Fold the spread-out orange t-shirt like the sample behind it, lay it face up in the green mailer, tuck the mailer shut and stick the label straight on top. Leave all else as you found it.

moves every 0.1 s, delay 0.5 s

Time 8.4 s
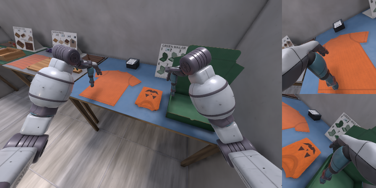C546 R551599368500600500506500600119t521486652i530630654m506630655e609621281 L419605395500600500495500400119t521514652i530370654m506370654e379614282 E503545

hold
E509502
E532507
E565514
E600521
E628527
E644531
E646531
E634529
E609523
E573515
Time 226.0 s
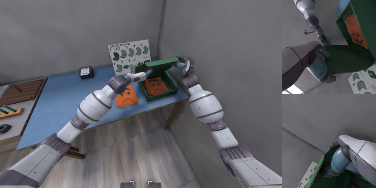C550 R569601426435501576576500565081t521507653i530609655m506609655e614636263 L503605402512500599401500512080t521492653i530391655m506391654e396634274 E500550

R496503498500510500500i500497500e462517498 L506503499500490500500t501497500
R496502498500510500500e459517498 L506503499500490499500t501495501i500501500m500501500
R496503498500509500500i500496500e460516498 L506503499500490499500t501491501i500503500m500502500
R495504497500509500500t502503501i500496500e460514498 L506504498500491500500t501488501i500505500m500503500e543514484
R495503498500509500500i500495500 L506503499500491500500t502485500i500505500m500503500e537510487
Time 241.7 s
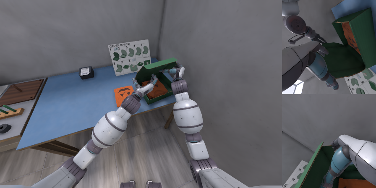C550 R559608412453518586588503547119t516468644i530633652m506626655e581652253 L507614383482500598402500482119t522514652i530371654m506370654e416651251 E500550

Ri500501500
Ri500500501
hold
hold
hold
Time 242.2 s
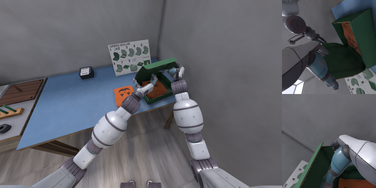C550 R559608412453518586588503547119t516468644i530634652m506626655e582652253 L507614383482500598402500482119t522514652i530371654m506370654e416651251 E500550

Ri500499501
hold
hold
R501500500i500501500 L500499501500499500500
R502500501 L501498502
R504500502 L501497503
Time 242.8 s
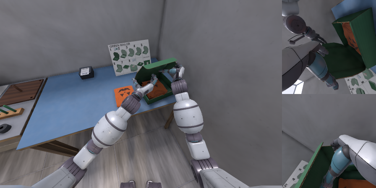C550 R559608412453518586588503547119t516468644i530633652m506626655e582652253 L507614383482500598402500482119t522514652i530371654m506370654e416651251 E500550

R505500502499499500500 L501496504
R505500501498496499500 L501495505500499500500
R505499501496493498500 L501494505
R506498500494490497500 L502495505500499500500
R506496500492489497500 L501495505500499500500
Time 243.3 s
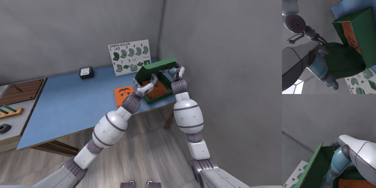C550 R560608412453518586588503547119t516468644i530632653m506626655e582652253 L507613384481500598402500481119t522514652i530371654m506370654e417651252 E500550

R505496500492488497500 L501496504
R505496500493489497500 L500496504500499500500
R503497499495492497500 L500497503
R502498499497495498500 L500498502
hold
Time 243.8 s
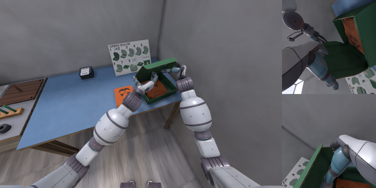C550 R562608412443527577581505558119t516468644i530632653m506626655e598646256 L507610386479500598402500479119t522514652i530371654m506370654e418651255 E500550

R500500500499499500500 L500499500
hold
hold
hold
hold
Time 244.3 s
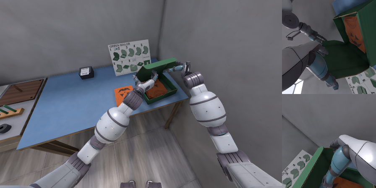C550 R563607412436534569575506566119t516468644i530632653m506626655e612638259 L507609387479500598402500479119t522514652i530371654m506370654e419651256 E500550

Re494504499
Re481511499
R499500500e469517499
Re463519499
Re462517500
Re461516501
Re461514501
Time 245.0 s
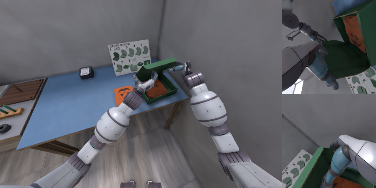C550 R563607412436534569575506566119t516468644i530632653m506626655e610639259 L507609387479500598402500479119t522514652i530371654m506370654e419651256 E500550

Re460513502
R499499501e459511503
R499500500500500500500e458509503
Re459507504
Re471504503
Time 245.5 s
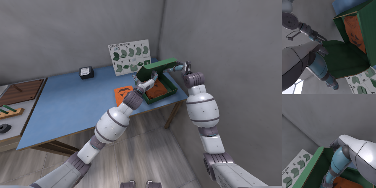C550 R563607412436534569575506566119t516468644i530632653m506626655e591648259 L507609387479500598402500479119t522514652i530371654m506370654e420651256 E500550

R499501500
hold
hold
hold
hold
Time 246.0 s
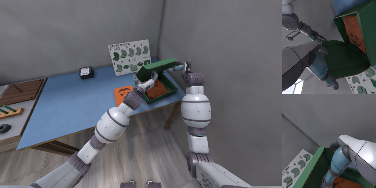C550 R563607412436534569574507567119t516468644i530632653m506626655e573652260 L507609387479500598402500479119t522514652i530371654m506370654e420651256 E500550

hold
R501499500499499500500e511498501
R502498500498497499500e524495502 L500499501
R504496500497494499500e540490504 L501499502
R504495499495492498500e542487507 L501498503500499500500
R505494499494491498500e539485510 L502498503
R504493499494490497500 L501497503
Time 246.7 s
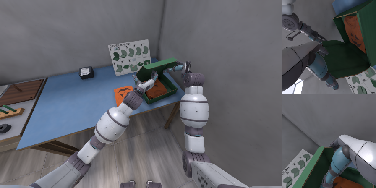C550 R562607412436534569575506566119t516468644i530632653m506626655e573652260 L507609387479500598402500479119t522514652i530371654m506370654e420651256 E500550

R504493499494490497500 L500498503
R504493499493490497500 L500498502
R504494498493490497500 L501498502
R504493499493490497500 L502498503
R504493499494490498500 L501498503500499500500
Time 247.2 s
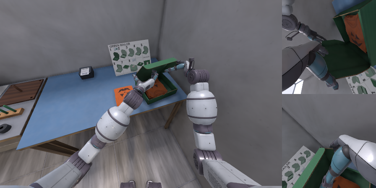C550 R564605411430540559567509574119t516468644i530632653m506626655e591645264 L508608389478500598402500478119t522514652i530371654m506370654e421651257 E500550

R504493500494491498500 L501498503
R503496499496493498500
R502496499497495498500 L500499501
hold
hold
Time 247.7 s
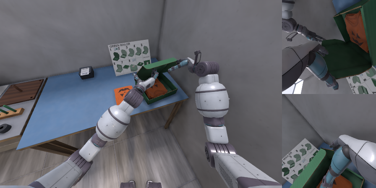C550 R565602410423550539553516583119t516468644i530632653m506626655e603637271 L508607390478500597403500478119t522514652i530371654m506370654e422650259 E500550

hold
hold
hold
hold
hold
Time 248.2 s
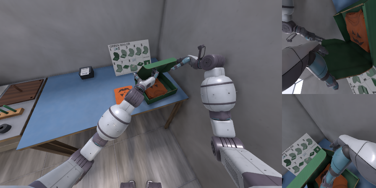C550 R566600409422554531547519586119t516468644i530632653m506626655e607633274 L508607390477500597403500477119t522514652i530371654m506370654e422650259 E500550

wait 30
R497500501 L501499501
R496499501
R496499501 L502500501
R497500499
R497501497 L503502499
R496501496 L505502499499500501500
R495501496 L506503498499500502500t499499500
R494501496 L506503498499500502500
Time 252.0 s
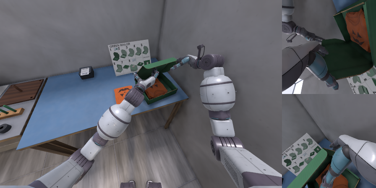C550 R565600409422554531547518586119t516468644i530632653m506626655e607633275 L509607391477500597403500477119t522514652i530371654m506370654e423650260 E500550

R494501496 L506504498499500502500t499497501
R495500496m500498500 L507503498499500502500
R495500497m501497500 L507503498499500502500t500496501
R496500497m501496500 L508504498499501502500
R496500498m501495500 L507504499499502502500t500495501
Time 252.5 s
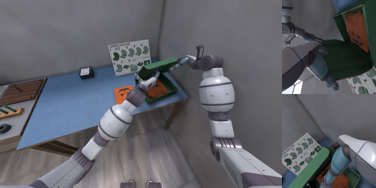C550 R562601407422554531547518586119t516468644i530632653m506626654e606634274 L511608390477501597403497477119t521516651i530371654m506370654e424650260 E500550

R496500498m501495500 L507503498499503502500t501496501
R496500499i500502499m501495501 L507503497499504501500
R496500499i501503499m501495501 L507503497498506501500t501495501
R497500499i501506498 L507503497498507502500t501495501
R497500499i502506497m500497501 L506502497499507502500t501494501
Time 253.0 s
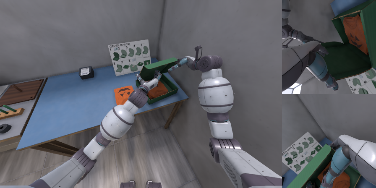C550 R561601406422554531547518586119t516468644i530632653m506626654e605635273 L514610389478501598403494478119t521515651i530371654m506370654e425650261 E500550

R497500499i502505498m500498501 L506502497499507501500
R497500498i501504498m499499501 L505501497498508500500t501495501
Ri501504498 L505500497498510499500t501497501
R497501499i499500500m499497500 L504501496499511499500
Ri499499500m499496499 L502501496499512499500
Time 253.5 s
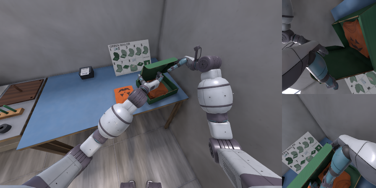C550 R560601406422554531547518586119t516468644i531636651m506625655e605635273 L518611388487503599401490487119t521513651i530371654m506370654e418647265 E500550

R497501499i499497501 L502500496499512500500t500495501
R497500499i499491503m500495499 L502499498499511500500t500495501
Ri500494503m502494500 L503500498499511499500
Ri501494503 L502500498499510499500
Ri502494503m503496502 L501499498499509500500
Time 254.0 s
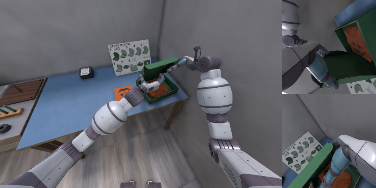C550 R559601405422554531547518586119t516468644i530638650m505627655e604636273 L520611385502505600400491502119t522513651i530371654m506370654e406640271 E500550

R497501499i503494503m503498503 L500499499499508500500
Ri502492503m502499502 L500499500499507500500
Ri501492503m500502501 L500500500499506500500t499497501
Ri499493503m498505500 L501500499499505499500
Ri497495502m496507498 L501499499499505499500
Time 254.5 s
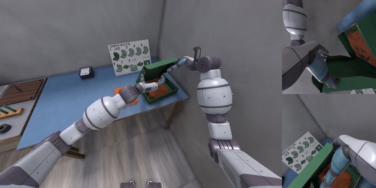C550 R559601405422554532548518586119t516468644i531635652m507623655e604636273 L522611384519506598402491519119t523511652i530371654m506370654e393629278 E500550

Ri496498501m494506496 L501499500500504500500t499496501
Ri496499500m498500498 L500499501500503500500
R498501500i497500500m501497500
Ri499499500m503496501
Ri502499501m504493502
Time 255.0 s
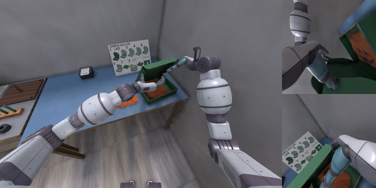C550 R558601405422554532548518586119t516468644i530632653m505629655e604636273 L522611383526507596404492527119t522513652i530371654m506370654e387622282 E500550

Ri505499501m505491503 Lt498495501
Ri508501500m505490503
Ri507500501m503490502
Ri505501500m499492500 L501499500
Ri499501500m496498499 Lt500495501
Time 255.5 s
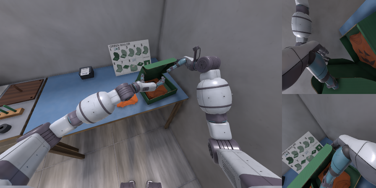C550 R558601405422554531547518586119t516468644i528633652m506627654e604636273 L522611383528507596404492528119t522513652i530371654m506370654e385620283 E500550

Ri494501500m493503497
Ri492498500m493506496
Ri492496501m494506496 Lt500496501
Ri493494502m498506498
Ri496494502m504503501
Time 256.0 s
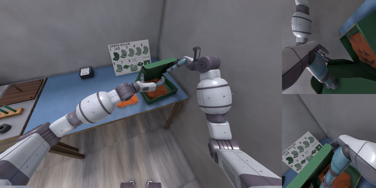C550 R558601405422554531547518586119t516468644i535635652m508621656e604636273 L522611383528507596404492528119t521513651i530371654m506370654e385620283 E500550

Ri502494503m507495504
Ri507494503m507495504
Ri508495503m503494503
Ri508496502m501493502
Ri507497501m498491500
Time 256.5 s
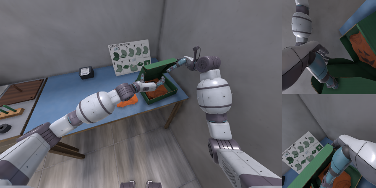C550 R558600405422554532547518586119t516468644i524633652m503631652e604636273 L522611383528507596404492528119t522512652i530371654m506370654e385620283 E500550

Ri505501500m497493500
Ri500504499m495496499
Ri494505498m496498498
Ri492504498m498501498
Ri492503499m501502499
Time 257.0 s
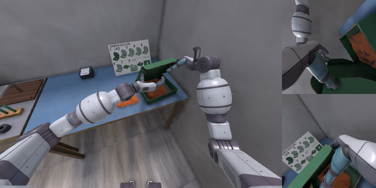C550 R558601405422554531547518586119t516468644i534631653m507625656e604636273 L522611383528507596404492528119t522513651i530371654m506370654e385620283 E500550

Ri497499500m505503500
Ri501498501m507502502
Ri503497502m507498503
Ri505494503m506494504
Ri505494503m502490503 Lt501496501
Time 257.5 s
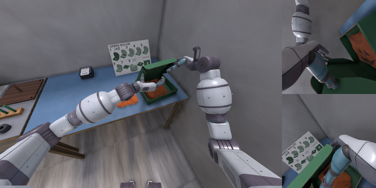C550 R558601405422554531547518586119t516468644i528636651m502626653e604636273 L522611383528507596404492528119t521512652i530371654m506370654e385620284 E500550

Ri505494502m498488501
Ri502495502m493492500
Ri499499500m493498498
Ri496504499m493505497
Ri493506497m495506496
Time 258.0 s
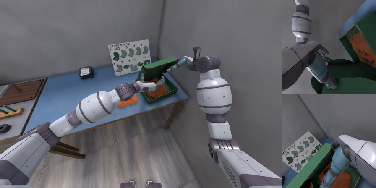C550 R558601405422554531547519586119t516468644i532633652m511626656e604636273 L522611383528507596404492528119t521512651i530371654m506370654e385619284 E500550

Ri493506497m500508497 Lt501497501
Ri496505498m505507499
R500500499i500501500m507503502 L500500500500501500500
R501501498i506496502m507496504 L500501499500502500500
R501501498i508492504m507493504 L500501498499503500500
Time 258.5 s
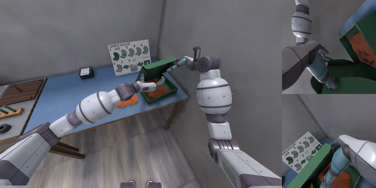C550 R558601405422554531547519586119t516468643i528635651m500626653e604636273 L522611383528507596404492528119t521512652i530371654m506370654e385620284 E500550

R501502497i508493504m505490503 L500502497499503500500
R500502497i507494503m501486501 L500503497499503500500
R501503496i504494503m496489501 L501504496499504500500t502496501
R501503495i499496501m493494499 L501503496499505500500
R502504495i493498501m493501498 L500504496498506500500
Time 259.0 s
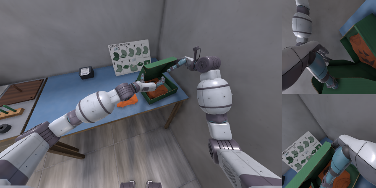C550 R558601404422554531547519586119t516468644i531635652m510629656e604636272 L522611382530508595405492531119t521513652i530371654m506370654e384618284 E500550

R502505494i492502499m493506496 L500505495498506499500
R502506493i492505498m498508498 L499505495498506499500
R502507492i494504498m503508499 L500506494497507500500
R503507493i498502499m507506501 L499506495497507500500
R503508493i504500500m507502502 L499506495497508500500
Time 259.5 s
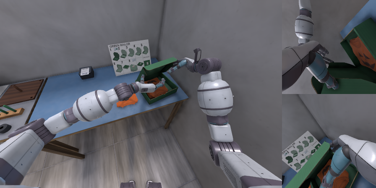C550 R559603403422554531547518586119t516468644i532630654m505619655e605637270 L522613380535509593407493536119t522512652i530371654m506370654e379612287 E500550

R503509493i508497502m507497503 L498508494497508499500
R503508492i508493503m504491503 L498507495498508499500t501497500
R503508492i507492504m500487502 L498509495497507500500
R503508491i506492503m494488501 L499508495497507500500
R503508492i502494502m493494499 L499508495497506500500t501497501
